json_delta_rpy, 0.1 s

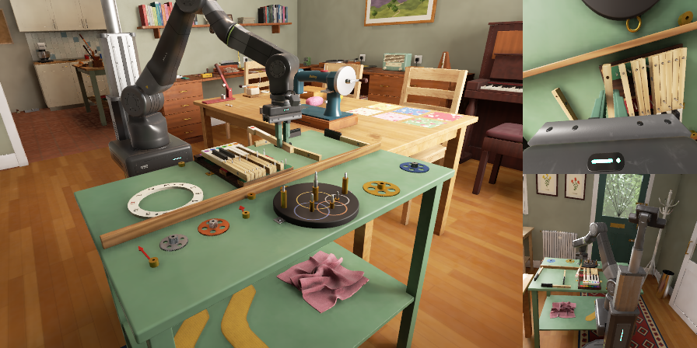R 585 253 97, 1 0 -100, -17 -99 0, 12. Base. Camera 1339 -357 410, -75 52 -39, 59 81 -4

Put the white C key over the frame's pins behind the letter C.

{"arm": {"position": {"x": -3.9, "y": -2.0, "z": -2.8}, "rotation": {"roll": 0.4, "pitch": 0.3, "yaw": 2.5}, "grip": 0.00}}
